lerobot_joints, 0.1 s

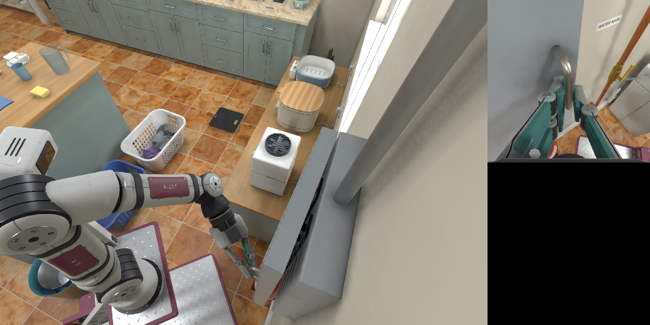R joints -12 -2 0 134 -63 67 126, 475 -138 1313, 17 -81 -57, -98 -21 0, 10. Torso joints 564. Camera 402 -271 2028, 22 53 -82, 93 -38 0
{"j1.pos": -11.7, "j2.pos": -2.1, "j3.pos": -0.4, "j4.pos": 134.0, "j5.pos": -63.3, "j6.pos": 67.3, "j7.pos": 126.0, "grip.pos": 8, "t1.pos": 564.2}

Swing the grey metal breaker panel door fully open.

{"j1.pos": -15.6, "j2.pos": -1.0, "j3.pos": 3.9, "j4.pos": 132.8, "j5.pos": -56.6, "j6.pos": 75.2, "j7.pos": 130.6, "grip.pos": 0, "t1.pos": 564.2}
